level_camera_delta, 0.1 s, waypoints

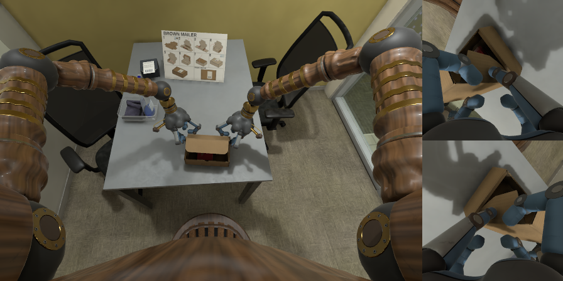R 101 873 464, -32 91 -27, -94 -29 16, 16, tips 0 -2 180, 34 0 132, 0 34 132, -35 0 132. L -131 873 481, 28 91 -31, -96 29 -2, 18, tips 0 3 180, 35 0 132, 0 -35 132, -34 0 132. Base. Head 0 62. Camera 1006, 0 88 47, 100 0 0

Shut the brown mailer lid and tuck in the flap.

R497520486511500500497t500503498i500500500m500500500r500500500 L501520486511500498496t500495498i500500500m500500500r501500501 B500500500 E501500
